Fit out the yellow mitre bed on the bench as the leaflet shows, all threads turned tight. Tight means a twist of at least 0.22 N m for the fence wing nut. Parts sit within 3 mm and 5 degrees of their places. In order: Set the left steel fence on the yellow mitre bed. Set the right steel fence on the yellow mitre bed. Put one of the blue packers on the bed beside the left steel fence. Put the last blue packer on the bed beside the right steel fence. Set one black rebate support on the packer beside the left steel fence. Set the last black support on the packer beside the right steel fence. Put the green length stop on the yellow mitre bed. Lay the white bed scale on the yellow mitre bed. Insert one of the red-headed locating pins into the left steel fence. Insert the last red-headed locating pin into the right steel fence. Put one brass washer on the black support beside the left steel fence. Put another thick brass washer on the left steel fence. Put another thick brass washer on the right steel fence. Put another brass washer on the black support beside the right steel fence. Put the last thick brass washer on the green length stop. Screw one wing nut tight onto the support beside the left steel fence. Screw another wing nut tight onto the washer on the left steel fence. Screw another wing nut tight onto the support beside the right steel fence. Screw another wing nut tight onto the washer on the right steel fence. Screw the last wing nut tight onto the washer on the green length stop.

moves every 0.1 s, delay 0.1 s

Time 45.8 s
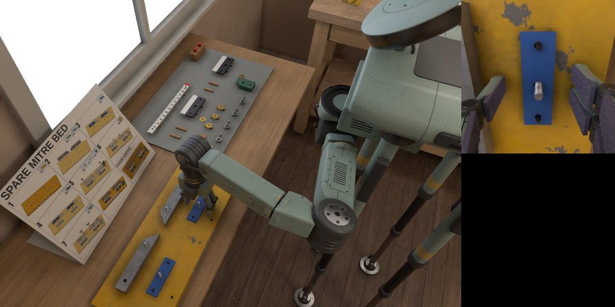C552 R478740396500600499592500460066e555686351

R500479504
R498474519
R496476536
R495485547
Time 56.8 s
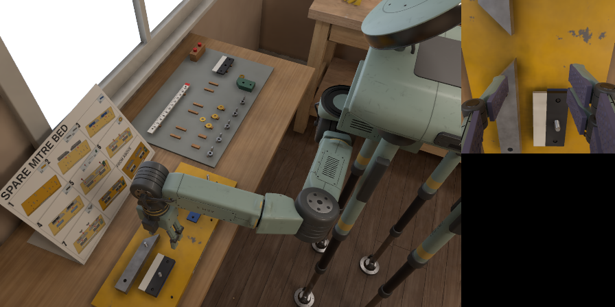C552 R457727369499600499592500460062e546681355

R510500554
R510500555501501500500
R510500554
R510501552
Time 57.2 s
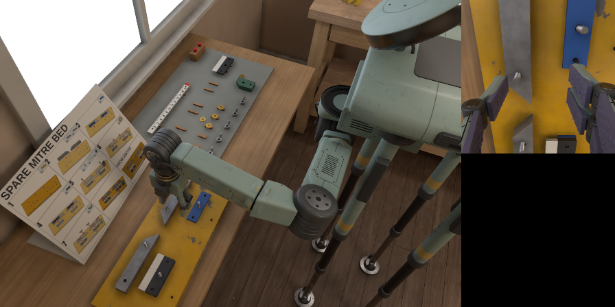C552 R462727393499600499591500460062e544679357

R510501553
R510500554e482491512
R510499554e480490514
R510500552e478491516
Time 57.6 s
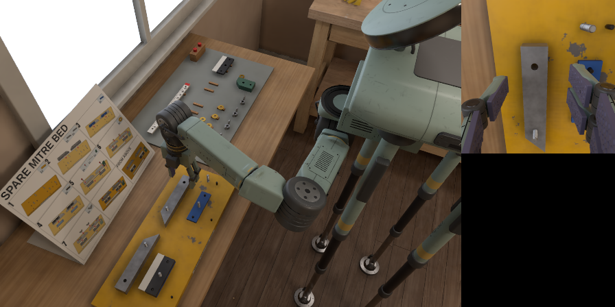C552 R466727416499600499591500459062e537676361

R510500552
R510500553
R510500552
R510500553501501500500
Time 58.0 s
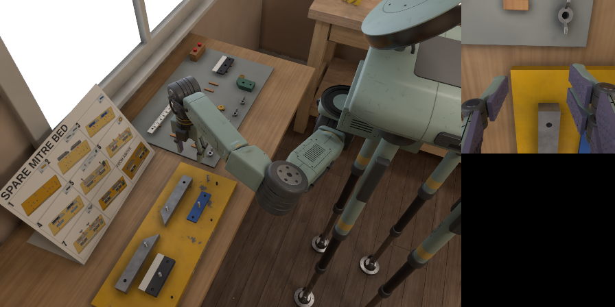C552 R471727439499600499591500459062e527672369

R509500552
R510500552
R510500552
R510500552e469509535
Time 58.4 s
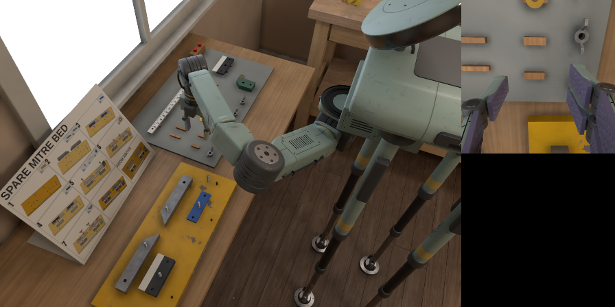C552 R476727463499600499591500459062e515669381

R510500552e469513538
R509501552e475503541
R510500553
R510500553501501500500
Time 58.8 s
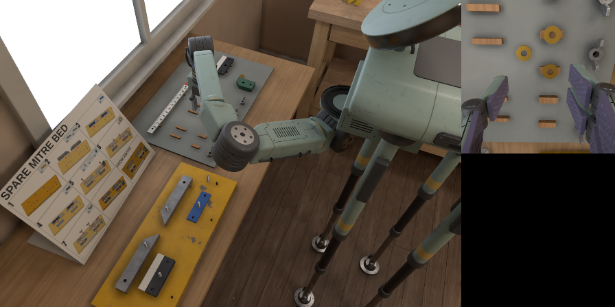C552 R480727485500600499591500459062e502671398

R510500552
R510500553
R510500552
R510500553
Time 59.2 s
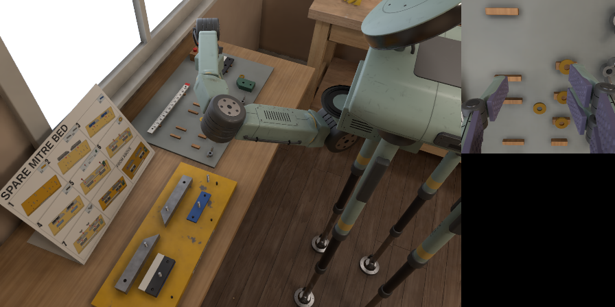C552 R484727509500600499591500458062e495669419

R510500553
R510500553
R510500552
R510500553
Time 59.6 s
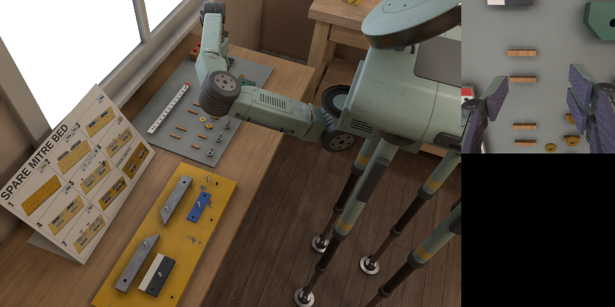C552 R489727532500600499591500458062e494670442

R509502551
R509507547
R507512540
R504515525
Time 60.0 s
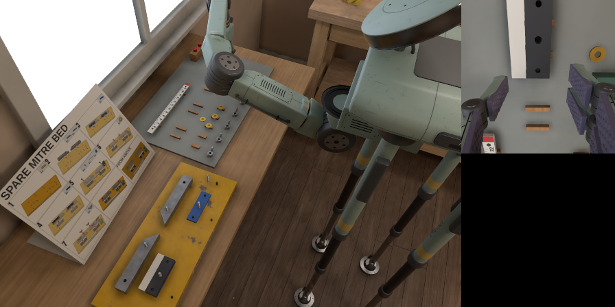C552 R494728554500600499591500458062e497672465

R501516511
R500511504
hold
hold
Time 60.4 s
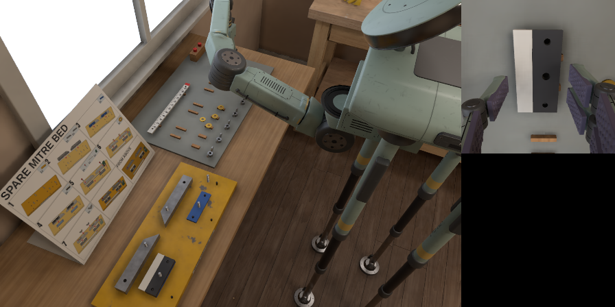C552 R495734562500600500591500458062e498676472

hold
R499507500500501500504
R499514500
R499515500
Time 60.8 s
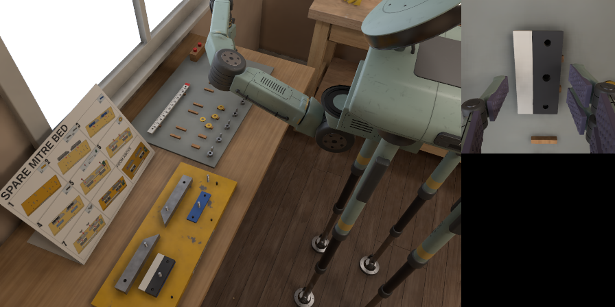C552 R495735562500600500590500457062e498676471

R499511499
R500505500
hold
R500500500
